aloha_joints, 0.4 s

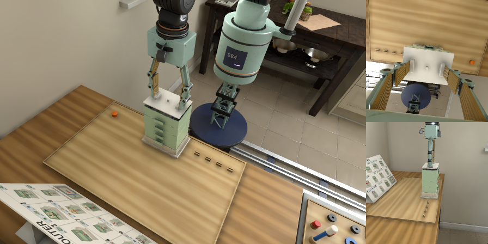R joints 5 39 104 0 38 -5, 790 -68 263, 0 0 -100, 0 -100 0, 101. Torso joints 259. Base. Camera 1316 220 784, -63 -26 -73, -47 88 9
[0.087, 0.674, 1.811, -0.006, 0.657, -0.084, 0.57, 0.259, 0.000, 0.000, 0.000]

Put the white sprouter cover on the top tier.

[0.088, 0.691, 1.819, -0.006, 0.632, -0.084, 0.53, 0.259, 0.000, 0.000, 0.000]
